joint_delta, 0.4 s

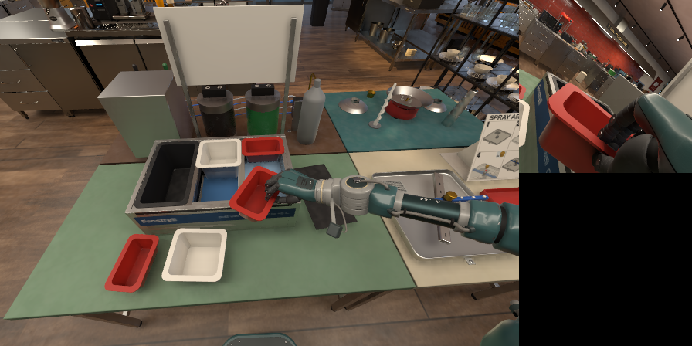R joints 72 66 -100 118 -12 10 78, 460 -49 257, 24 53 -82, 33 75 58, 0, tips 16 38 123, 22 53 125, 4 53 124, -12 53 121, -28 55 109. Torso joints 803. Base. Head -2 49. Camera 131 -7 742, 66 -2 -75, -3 -100 0

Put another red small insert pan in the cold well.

R429469581522531282503501t500509497i498493497m500498499r500498499l500500500 B500500500
